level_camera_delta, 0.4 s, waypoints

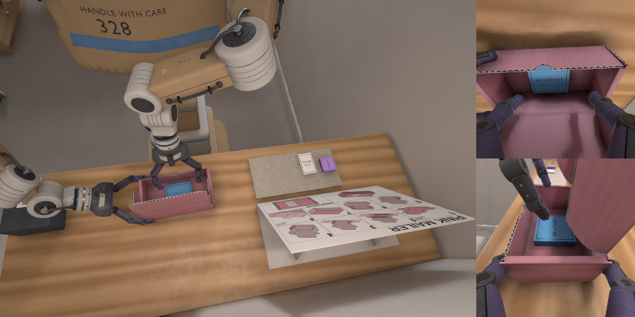R -216 713 158, 84 53 13, 17 -1 -99, 110, tips 0 -64 147, 0 63 148. L -121 667 199, 8 91 -40, 98 1 21, 91, tips 0 54 146, 0 -54 147. Base. Camera 754, 7 92 38, 100 -7 0

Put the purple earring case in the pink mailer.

R499502501501501500486t500520503i500465503 L602475554501500499499i500500500 B500500500
